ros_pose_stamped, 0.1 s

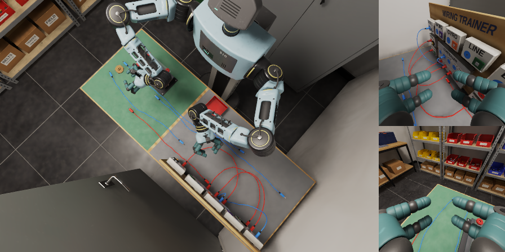R 449 -284 1144, 44 -77 -46, -87 -49 0, 32, tips 19 -24 109, 19 24 109, -19 24 110, -19 -25 109. L 452 275 1147, 44 77 -47, 87 -50 -1, 33, tips 19 24 109, 19 -24 109, -19 -24 109, -19 24 110. Base. Camera 532 216 2213, -11 -10 -99, -68 74 0
right_pose: {position: {x: 0.4493, y: -0.2837, z: 1.1444}, orientation: {x: 0.739, y: -0.431, z: 0.447, w: 0.261}}
right_gripper: {position: 0.0320}
right_thumb: {thumb_x: 0.0186, thumb_y: -0.0241, thumb_z: 0.1093}
right_index: {index_x: 0.0186, index_y: 0.0241, index_z: 0.1093}
right_middle: {middle_x: -0.0186, middle_y: 0.0238, middle_z: 0.1095}
right_ring: {ring_x: -0.0186, ring_y: -0.0246, ring_z: 0.1092}
left_pose: {position: {x: 0.4517, y: 0.2751, z: 1.1471}, orientation: {x: -0.742, y: -0.428, z: -0.445, w: 0.261}}
left_gripper: {position: 0.0325}
left_thumb: {thumb_x: 0.0186, thumb_y: 0.0243, thumb_z: 0.1094}
left_index: {index_x: 0.0186, index_y: -0.0244, index_z: 0.1093}
left_middle: {middle_x: -0.0186, middle_y: -0.0239, middle_z: 0.1095}
left_ring: {ring_x: -0.0186, ring_y: 0.0238, ring_z: 0.1096}
base: {forward: 0.0000, left: 0.0000, turn_left: 0.000}

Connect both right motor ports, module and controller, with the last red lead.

right_pose: {position: {x: 0.4482, y: -0.2833, z: 1.1451}, orientation: {x: 0.738, y: -0.431, z: 0.449, w: 0.261}}
right_index: {index_x: 0.0186, index_y: 0.0240, index_z: 0.1094}
right_middle: {middle_x: -0.0186, middle_y: 0.0238, middle_z: 0.1094}
right_ring: {ring_x: -0.0186, ring_y: -0.0248, ring_z: 0.1092}
left_pose: {position: {x: 0.4505, y: 0.2755, z: 1.1474}, orientation: {x: -0.742, y: -0.429, z: -0.445, w: 0.260}}
left_index: {index_x: 0.0186, index_y: -0.0244, index_z: 0.1092}
left_middle: {middle_x: -0.0186, middle_y: -0.0239, middle_z: 0.1094}
left_ring: {ring_x: -0.0186, ring_y: 0.0239, ring_z: 0.1095}
base: {forward: 0.0119, left: -0.0371, turn_left: 0.000}
